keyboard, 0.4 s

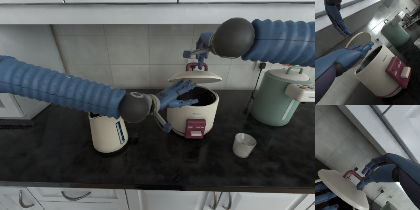R 166 153 579, 2 78 62, 3 -62 78, 29, tips 15 19 145, 23 63 142, 6 63 142, -11 63 137. L 78 335 495, 38 81 44, -53 59 -61, 55, tips 77 -101 99, 36 -165 106, 6 -177 112, -25 -166 108. Camera 514, 0 52 85, 100 0 0

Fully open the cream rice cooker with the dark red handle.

R> d33 r10 s79 x3 thumb 0 1 0 L> d2 r22 w19 x1 ring 0 0 -1
